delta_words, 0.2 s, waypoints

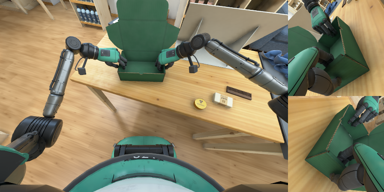R 106 419 381, 1 97 26, -100 -1 5, 3, tips 14 37 124, 22 55 124, 6 55 123, -10 43 55, -22 42 51. L -130 411 386, 25 93 26, -96 26 -2, 8, tips 13 -39 122, 24 -61 125, 5 -62 125, -10 -43 56, -22 -42 51. Base. Head 0 50. Camera 458, 0 90 45, 100 0 0

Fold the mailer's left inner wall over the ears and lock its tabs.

R right 2 down 20 near 2 tipnear 1 tipright 1 close 3t506535481i498485493m499486493r500499501l500500500 L right 2 down 10 away 3 tipnear 1 tipleft 5 close 8t503470484i498513495m500516492r500500499l500500500 E501500
